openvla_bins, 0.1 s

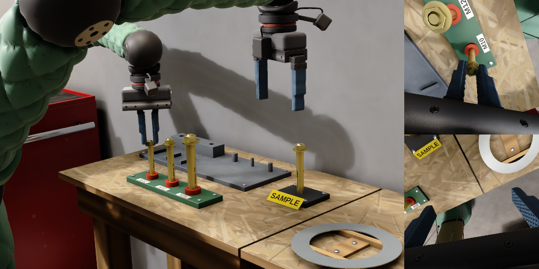R 140 -66 1223, 4 97 26, 44 21 -87, 110. L -122 9 1569, 5 97 25, -100 5 2, 16. Camera 506, -5 -97 -26

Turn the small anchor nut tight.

128 128 128 128 128 128 255 128 128 128 131 160 138 0
